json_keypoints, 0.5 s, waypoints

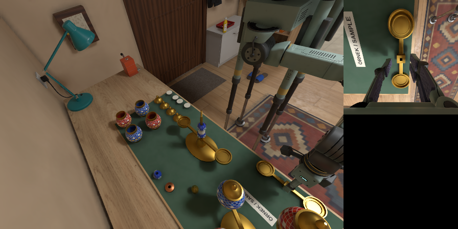R 564 389 62, 0 0 -100, -100 5 0, 45. Base. Camera 926 312 664, -34 -57 -75, -76 63 -14
{"arm": {"points": [563.6, 388.9, 181.8, 596.1, 387.1, 61.8, 531.2, 390.1, 61.8]}, "base": [0.0, 0.0, 0.000]}

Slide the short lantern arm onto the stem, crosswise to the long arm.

{"arm": {"points": [563.1, 388.5, 152.6, 592.1, 386.9, 32.6, 534.1, 389.5, 32.6]}, "base": [0.1, 0.0, 0.000]}
